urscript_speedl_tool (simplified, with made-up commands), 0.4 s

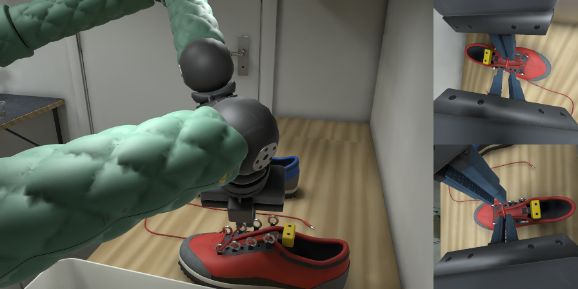R 39 333 500, 8 86 51, 99 0 -15, 4. L 39 307 547, 27 92 -29, -90 35 25, 14. Base. Camera 467, 0 38 92, 100 1 0

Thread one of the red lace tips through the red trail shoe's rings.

right: speedl(in_tool([0.000, 0.000, 0.001, 0.01, 0.01, -0.01]), a=5)
right: rq_move(254)
left: speedl(in_tool([0.011, -0.002, 0.050, 0.00, 0.04, 0.01]), a=5)
left: rq_move(222)
set_base([0.000, 0.000, 0.000])
